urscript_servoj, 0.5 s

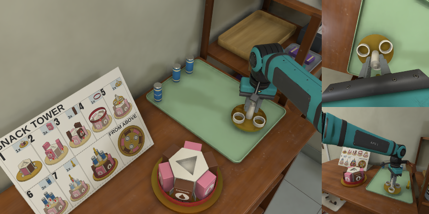R joints 30 12 94 0 74 20, 676 -352 73, 0 1 -100, 77 64 0, 23. Camera 305 364 918, 51 -42 -75, -64 -77 -1
servoj([0.5208, 0.2110, 1.6472, 0.0063, 1.2874, 0.3533])
rq_move(201)

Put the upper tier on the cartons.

servoj([0.5049, 0.1764, 1.5655, 0.0042, 1.3964, 0.3880])
rq_move(220)
